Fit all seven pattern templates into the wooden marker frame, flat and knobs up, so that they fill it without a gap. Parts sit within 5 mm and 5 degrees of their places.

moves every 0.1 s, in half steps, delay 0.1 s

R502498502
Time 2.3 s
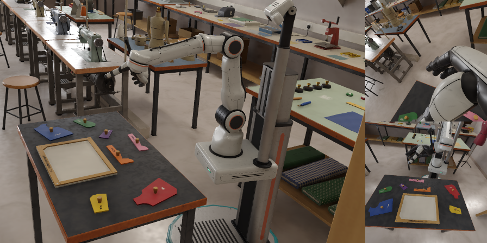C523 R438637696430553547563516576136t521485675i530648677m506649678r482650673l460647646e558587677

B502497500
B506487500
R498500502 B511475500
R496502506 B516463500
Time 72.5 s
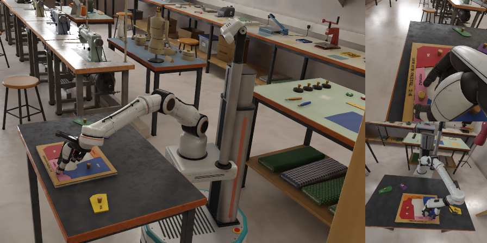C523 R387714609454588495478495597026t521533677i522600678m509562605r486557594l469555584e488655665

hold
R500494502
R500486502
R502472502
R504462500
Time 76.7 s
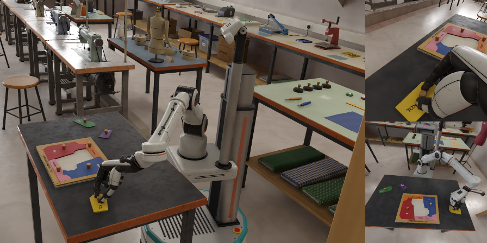C523 R439717563465589471430496572003t522549676i522585677m509562598r486558587l470556578e514646660

R500486502
R502474502
R502460502
R495456512
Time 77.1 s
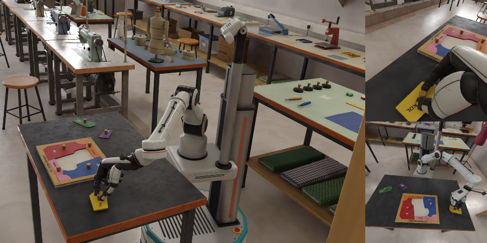C523 R439712563465589471430496572003t522549676i522585677m509562598r486558587l470556578e514645660

R486462529500496500500
R475470551500494500500
R464470568500492500500
R458474582500490500500
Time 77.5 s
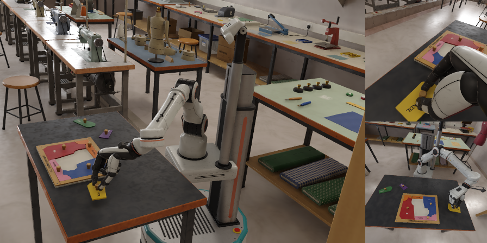C523 R434705573466589469427496568003t522549676i522585677m509562598r486558587l470556578e514636671

R455486590500490500500
R455494594500490500500
R455498594500492500500
R457496594500492500500
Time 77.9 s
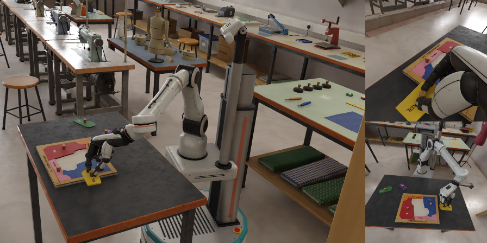C523 R424704592469589466422497562003t522549676i522585677m509562598r486558587l470556578e514626688

R459496596502490500500
R459496598502490500500
R461496596502492500500
R463496596500492502500
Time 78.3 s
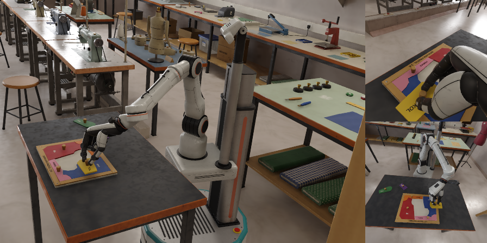C523 R415704613473589464417497556003t522549676i522585677m509562598r486558587l470556578e517620703

R465496598500492502500
R465496600502492500500
R467496598502492500500
R471498595500492500500
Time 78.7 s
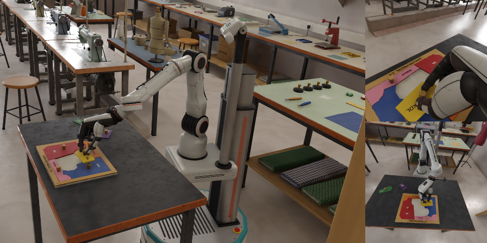C523 R408704634475589462413497549003t522549676i522585677m509562598r486558587l470556578e523617716

R478500583500494502500
R483506565502496502500
R488514545502498500500
R493522526502498500500
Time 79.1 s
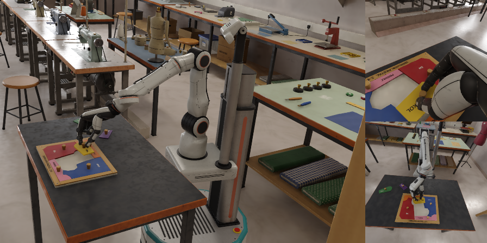C523 R404706648477589461411497545003t522549676i522585677m509562598r486558587l470556578e527616721

R499528512
R502524504
hold
R500500500
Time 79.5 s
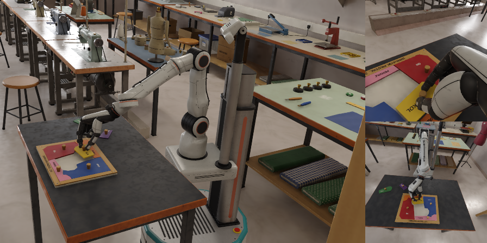C523 R404710649477589461411496545003t522549676i522585677m509562598r486558587l470556578e526616720

hold
hold
hold
R500506504496502498500
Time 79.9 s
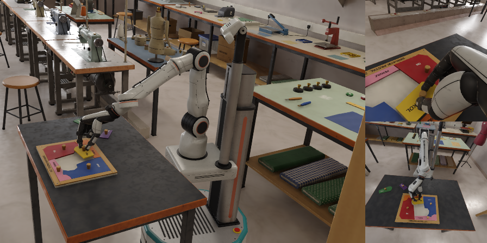C523 R404710649477589461411496545003t522549676i522585677m509562598r486558587l470556578e526616720

R500514506494502498500
R500516506496500498500
R500510502
R500508502
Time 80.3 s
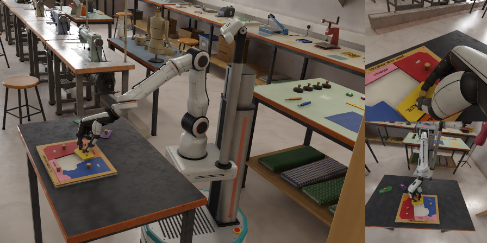C523 R403713650478589459411499545003t522549676i522585677m509562598r486558587l470556578e525617720

R502506502
R502504504
R502502506
hold
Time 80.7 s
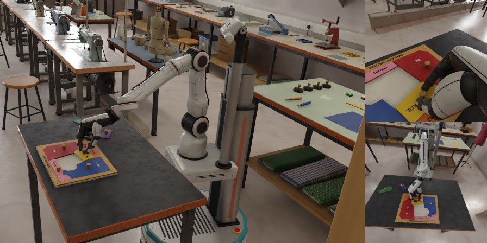C523 R404715650478589459411499545003t522549676i522585677m509562598r486558587l470556578e525617720

R502500502
R502500502
hold
hold
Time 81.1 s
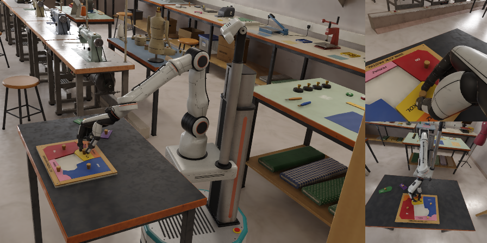C523 R404715650478589459411499545003t522549676i522585677m509562598r486558587l470556578e525617720

Ri500499500
R500496502t500501500
Rt500499500i500501500
Rt500498500i500501500
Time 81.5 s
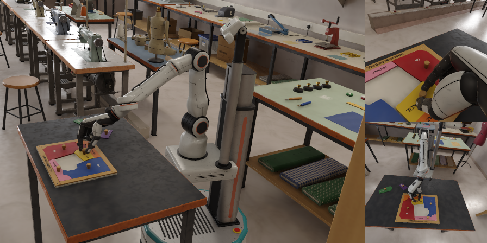C523 R404715651478589459411499545004t521549676i522585678m509562598r486558587l470556578e525617720

Rt500498500i500502500
Rt500497500i499503500
Rt500493500i499506500m500500501r500500501l500500501
Rt500488500i499512500m500500503r500500503l500500502
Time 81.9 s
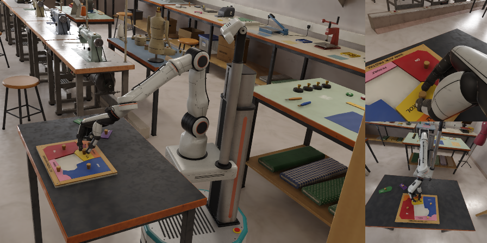C523 R404715651478589459411499545010t521544676i522589678m509562598r486558587l470556578e525617720

Rt500489500m500499505r500498504l501499504
Rm500499505r500499504
Rm499500503l500500502
Rm499501503r499500502l500500502
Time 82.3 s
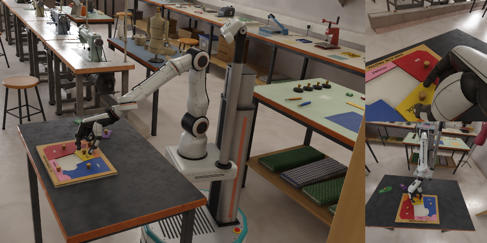C523 R404715651478589459411499545025t521534676i521599678m509562604r486557592l470556583e525617720

Rr499500502l500500502
hold
R502500500
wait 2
R500498502
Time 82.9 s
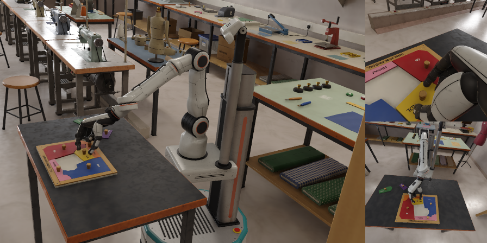C523 R404715650478589459411499545026t521533676i522600678m509562605r486557593l469555584e525617720

R500496502
R500492502
R500482500
R502466500
R502460506500496500500
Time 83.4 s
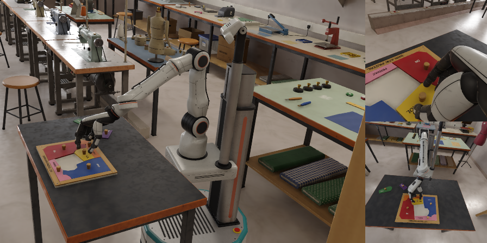C523 R404711650478589459411499545026t521533676i522600678m509562605r486557593l469555584e526616721

R501470518502492500500
R503478528502486498500
R504480534502480498500
R504482540502478500500
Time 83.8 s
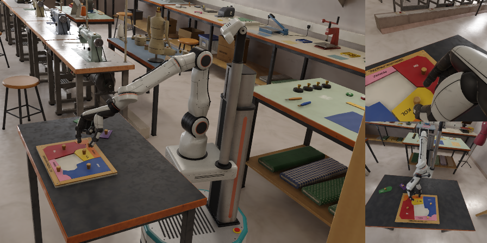C523 R404706655483589459407499536026t521533676i522600678m509562605r486557593l469555584e531616724

R504490538504478500500
R502496534504480500500
R502498532502482500500
R504500532502484500500
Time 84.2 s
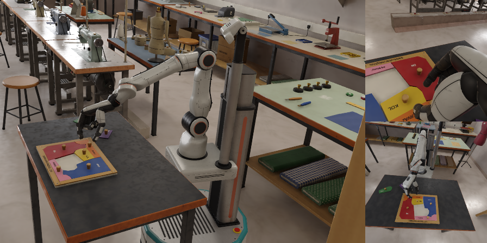C523 R405705663490590458402498521026t521533676i522600678m509562605r486557593l469555584e535616726

R504500530504484500500
R502498530504484500500
R502498530504484500500
R504498532504482500500
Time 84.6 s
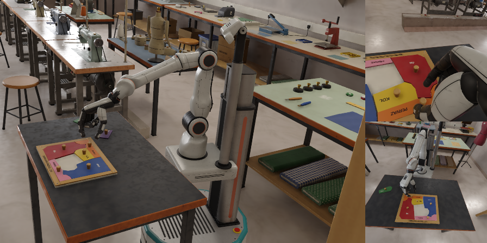C523 R406705669494591460400498509026t521533676i522600678m509562605r486557593l469555584e536616726

R504500532504482500500
R504500534502480500500
R506500538504478500500
R506498542504476500500
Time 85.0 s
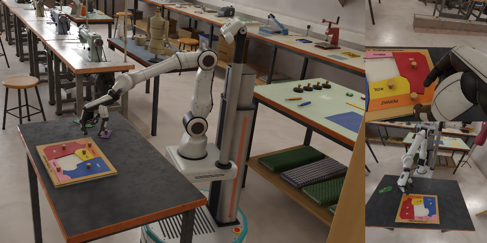C523 R408705676500592462400498494026t521533676i522600678m509562605r486557593l469555584e537616725

R508498544504474500500
R509500551504472500500
R511500557506468500500
R511498559506466500500
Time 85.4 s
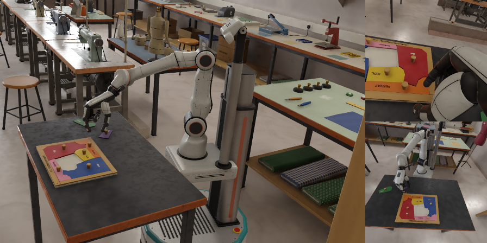C523 R410705687507593465404497473026t521533676i522600678m509562605r486557593l469555584e534616724

R513500561506464500500
R515502561506464500500
R515504561506466500500
R515506557506468500500
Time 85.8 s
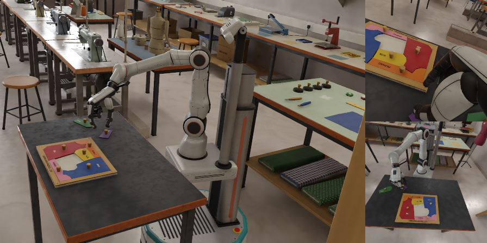C523 R413705700513595472414496448026t521533676i522600678m509562605r486557593l469555584e528616725

R514510547506470500500
R512514539504476500500
R509518528502484500500
R507516516502490498500
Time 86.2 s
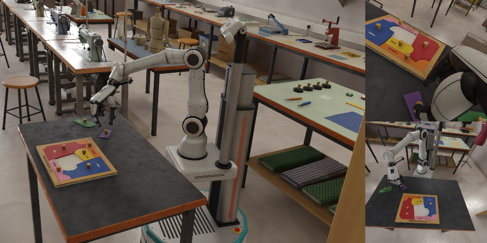C523 R416707709516596476425496434026t521533676i522600678m509562605r486557593l469555584e522617727

hold
hold
hold
hold
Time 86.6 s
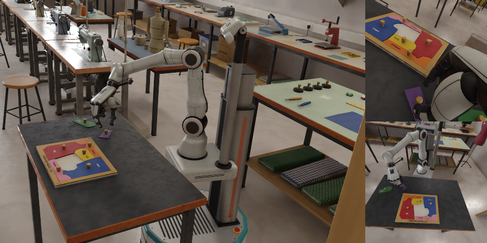C523 R416709710517596477426497433026t521533676i522600678m509562605r486557593l469555584e521617727

R500516500t500502500i500498500
R500530498502500498500i500499500
R500534498t500504500i500497500m500500497r500501497l501500498
R500528500t500504500i500496500m500500501r500501500l501500500
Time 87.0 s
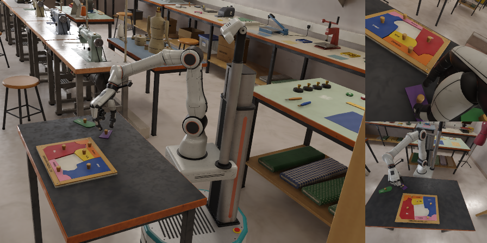C523 R416714709519596478426499433023t521536676i522599678m509562604r486557593l470556584e519617727

R500518502t500508500i500491500m500500501r500500501
R502512502t500511500i500489500
Rt500510500i500489500
Ri500492500
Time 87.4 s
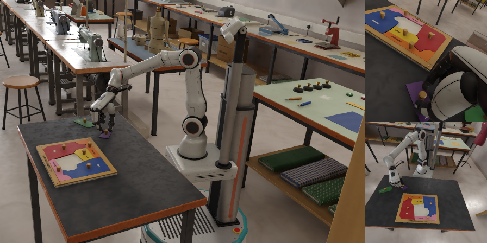C523 R416717710518596478426499433006t521547676i522587678m509562605r486557594l470555584e518617728

Rt500502499i500496499m500500498r500500498l500500499
Rt500502499i500497499m500500496r500500496l500501497
Rt500504499i500497499m500500495r500500496l501500496
Rm500500495r500501496l501501496
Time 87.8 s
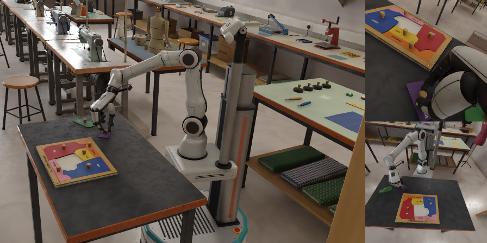C523 R416717710518596478426499433003t521548676i522584678m509562602r486557590l470556581e518617728

Rm500500496r500501497
Rm500500497r500501497l500501498
Rr500501498
hold
R500494500
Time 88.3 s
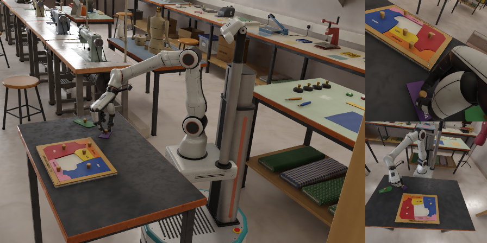C523 R416717710518596478426499433003t521549676i522584678m509563598r486558586l470557578e518617728

R500488500
R502476500
R502460500
R500456496500504500500
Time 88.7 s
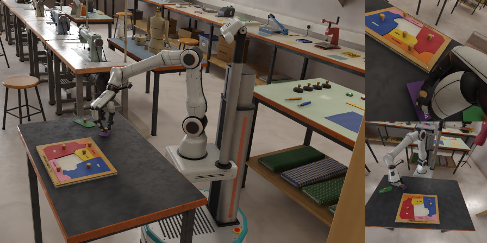C523 R416712709518596478426499433003t521549676i522584678m509563598r486558586l470557578e520617727

R495462488500512500500
R493470478500520500500
R490470469500526500500
R488478461500532502500
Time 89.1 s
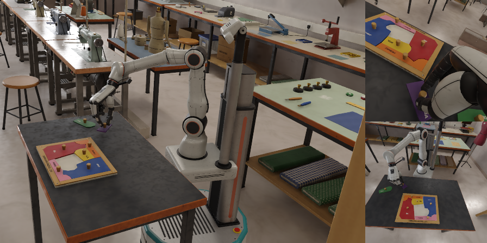C523 R414705705515596476417499444003t521549676i522584678m509563598r486558586l470557578e526616725

R486488459500536502500
R488496459500538502500
R488498457500538502500
R490498457500536502500
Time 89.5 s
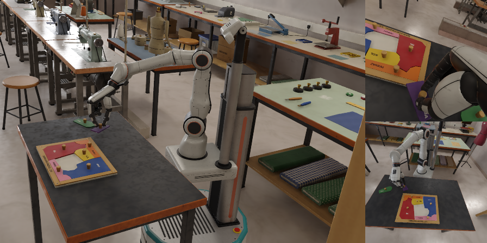C523 R411704696509596473405500469003t521549676i522584678m509563598r486558586l470557578e534616724

R490498461500534502500
R492498466500530502500
R492498468500528502500
R494500470500526502500
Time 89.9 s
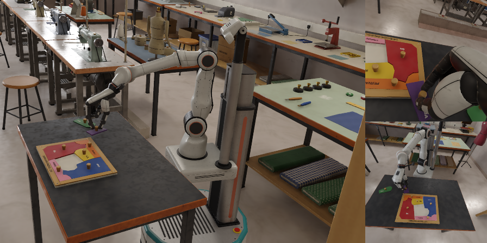C523 R408704688502596472400500492003t521549676i522584678m509563598r486558586l470557578e538616725

R493498472500524502500
R493498472500522502500
R493498472500522500500
R493498474500522500500
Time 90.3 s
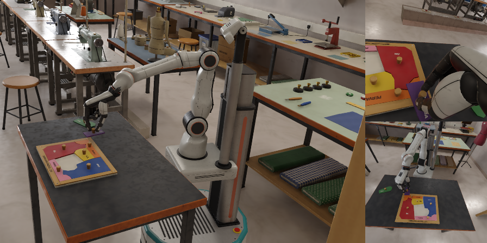C523 R406704682496596472400499510003t521549676i522584678m509563598r486558586l470557578e538616726

R493498472500524500500
R494500470500526500500
R494500468500528500500
R492500464500532500500
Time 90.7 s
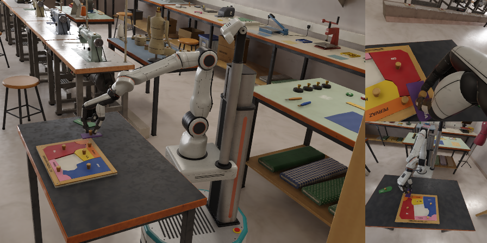C523 R404704676491596473404499529003t521549676i522584678m509563598r486558586l470557578e535616726

R490498459500534500500
R490500457500536500500
R490500455500536500500
R492500456500536500500
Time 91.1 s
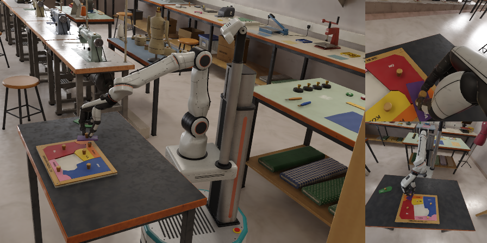C523 R402703667484596477416499554003t521549676i522584678m509563598r486558586l470557578e526616721

R492500458500538498500
R490502457500538498500
R490502455500536498500
R492502458500536498500
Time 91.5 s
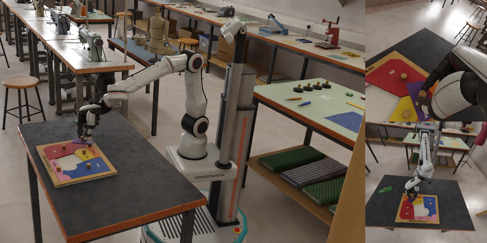C523 R399703657478596482435499576003t521549676i522584678m509563598r486558586l470557578e515619711

R492502458500536498500
R492502460500536500500
R490502459500536500500
R490502459498536498500
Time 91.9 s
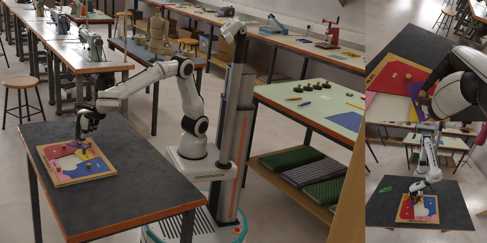C523 R397703648473596490458498591003t521549676i522584678m509563598r486558586l470557578e504625698

R490502459498538498500
R492502462500534498500
R494504468500528498500
R495510476498522498500
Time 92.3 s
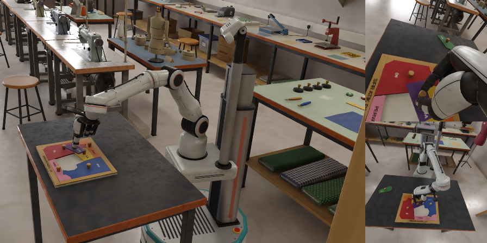C523 R395704640472596497483498599003t521549676i522584678m509563598r486558586l470557578e494635685

R497518484498516498500
R498524492500510498500
R500528498
R500522502
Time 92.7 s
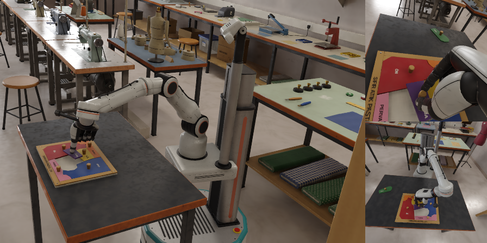C523 R394709637473596499492498600003t521549676i522584678m509563598r486558586l470557578e489640680

R500512502498498500500
hold
hold
hold
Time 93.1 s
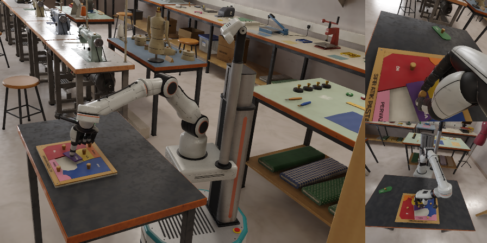C523 R394710637473596499491499600003t521549676i522584678m509563598r486558586l470557578e490640680

hold
R500504502
R500510502
R500512502
R500508502
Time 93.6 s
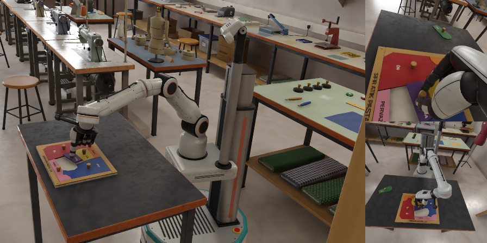C523 R394712637473596499491499600003t521549676i522584678m509563598r486558586l470557578e489641680

R502506504
R502506504
R504502504
R506500506
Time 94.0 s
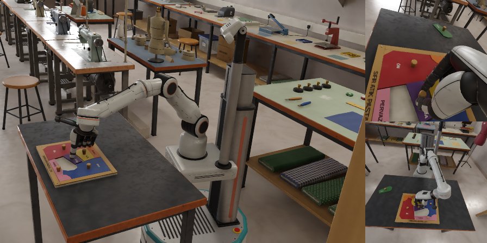C523 R394714637473596499491499600003t521549676i522584678m509563598r486558586l470557578e489640680

R508498506
R508498506
R504500504
R502500502
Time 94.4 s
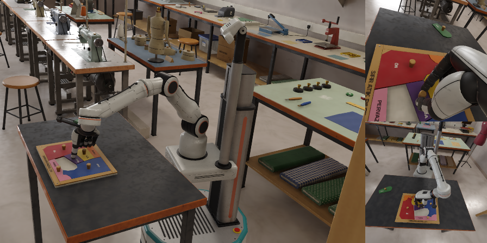C523 R395714638473596498491499600003t521549676i522584678m509563598r486558586l470557578e490639681

hold
hold
R502496502t501502500i500498500
R502494502t500501500i500499500
Rt500499500i500501500
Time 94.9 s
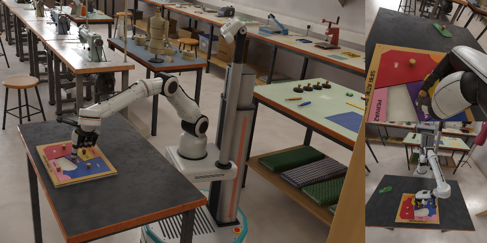C523 R395715638473596499491499600003t522549677i522584678m509562597r486558586l470557578e490639681

Rt500499500
R500498502t500498500i500502500
Rt500498500i499503500
Rt500494500i499506500m500500501r500500501l500500501
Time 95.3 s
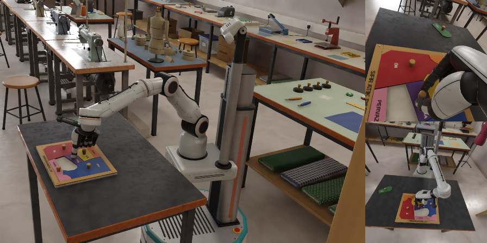C523 R395714638473596499491499600006t521547677i522585678m509562597r486558586l470557578e490639681

Rt500489500i499512500m500500503r500500503l500500502
Rt500489500i499512500m500500503r500498504l501498504
Rm500500503r500498504l501498504
Rm500500503r500500503l501499503
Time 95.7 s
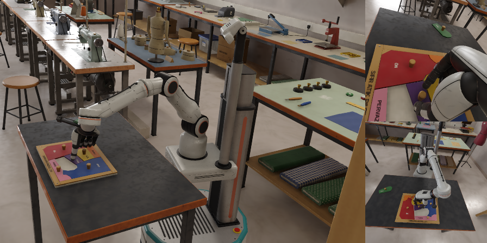C523 R395714638473596499491499600023t521535677i521598678m509562600r486557590l470556581e490639681

Ri500501500m500500503r500500503l500500502
R502496502m500500503
R502492502l500500501
R502480502m500500502
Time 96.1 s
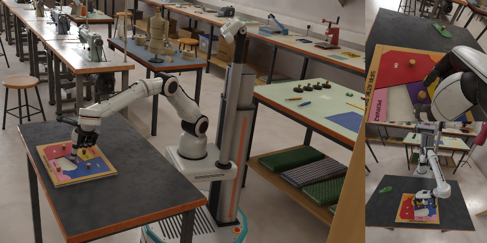C523 R395714638473596499491499600026t521534677i521600678m509562604r486557593l470555584e490639681

R500466502
R497464512498500502500
R494474530500498502500
R487482553500496504500
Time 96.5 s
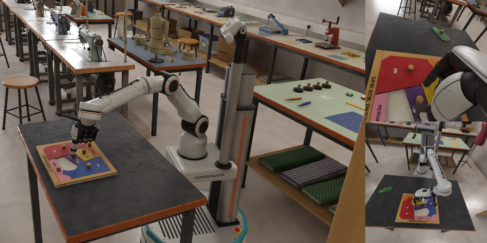C523 R394707641472596498490499600026t521534677i521600678m509562605r486557593l470555584e492637683

R482484575500496504500
R479486589500494504500
R479490597500494506500
R481496599500494506500
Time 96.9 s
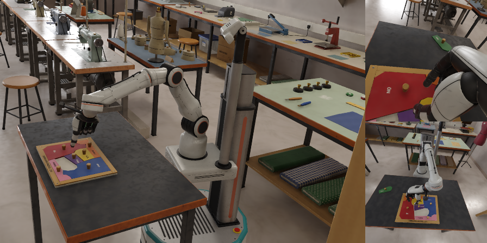C523 R389705659469595496486499599026t521534677i521600678m509562605r486557593l470555584e496629695

R483498599502494506500
R485498603502494506500
R487496603502494506500
R489496602502494506500
